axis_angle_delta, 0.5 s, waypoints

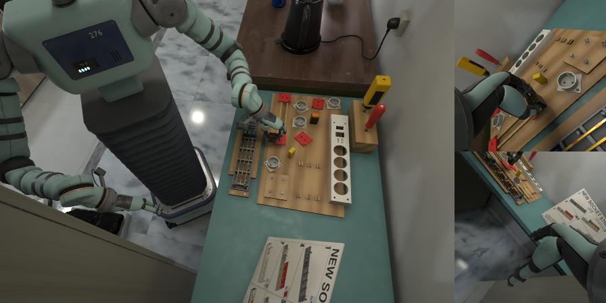R 439 -50 109, 0 0 -100, 47 88 0, 81, tips 13 -10 103, 18 89 104, 3 90 105. L 353 431 81, 0 0 -100, -57 -82 1, 19, tips 13 -23 104, 18 -55 105, 3 -55 105. Base. Camera 769 163 819, -50 12 -86, 38 92 -9

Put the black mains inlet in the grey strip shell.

right position: -0.1 0.0 0.0; thumb: 0.0 0.0 0.0
left position: -15.1 0.6 0.2; rotation: -0.15 0.97 0.19 7.2; gripper: 0.4; thumb: 0.1 -1.7 -0.6; index: 0.0 1.1 -0.4; middle: 0.0 0.5 -0.2
base: 0.0 0.0 0.0
